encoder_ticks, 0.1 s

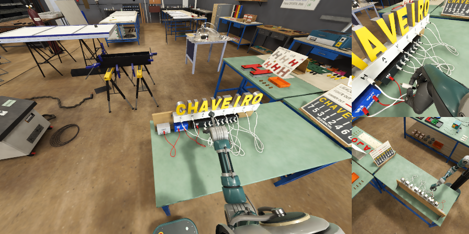R joints 5 13 9 103 0 -73 84, 559 -310 170, 52 36 -77, 28 -93 -25, 1, tips 17 34 106, 19 56 108, 6 45 65, -10 43 57, -22 42 52. Torso joints 892. Base. Head -11 46. Camera 131 -20 795, 68 -14 -72, -20 -98 0
2109,2198,2151,3225,2051,1223,3005,1,17,34,106,19,56,108,6,45,65,-10,43,57,-22,42,52,892,0,0,2048,1918,2569

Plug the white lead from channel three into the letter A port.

2174,2188,2141,3152,1985,1205,3092,0,17,38,105,20,52,106,6,45,65,-10,43,56,-22,42,52,891,0,0,2048,1918,2569
